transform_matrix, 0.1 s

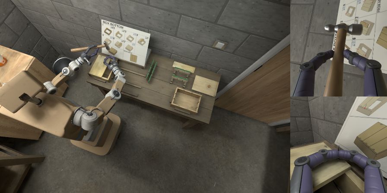R 623 -44 84, 59 81 -3, 81 -59 0, 0, tips 0 -6 130, 0 6 130. L 594 -5 248, 83 -51 22, 14 -19 -97, 15, tips 0 17 145, 0 -15 146. Base. Camera -14 -662 1385, 29 12 -95, 35 -94 -1
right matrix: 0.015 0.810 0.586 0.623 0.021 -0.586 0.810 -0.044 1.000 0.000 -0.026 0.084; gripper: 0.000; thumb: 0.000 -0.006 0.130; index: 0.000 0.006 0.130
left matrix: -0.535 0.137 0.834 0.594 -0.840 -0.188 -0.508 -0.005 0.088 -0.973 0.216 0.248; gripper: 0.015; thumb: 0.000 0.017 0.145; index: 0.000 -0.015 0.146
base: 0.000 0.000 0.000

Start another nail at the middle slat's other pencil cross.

right matrix: 0.015 0.810 0.586 0.624 0.022 -0.586 0.810 -0.045 1.000 0.001 -0.026 0.083; thumb: 0.000 -0.004 0.128; index: 0.000 0.000 0.127
left matrix: -0.535 0.141 0.833 0.594 -0.840 -0.192 -0.508 -0.005 0.088 -0.971 0.221 0.249; gripper: 0.001; thumb: 0.000 -0.010 0.131; index: 0.000 0.021 0.123
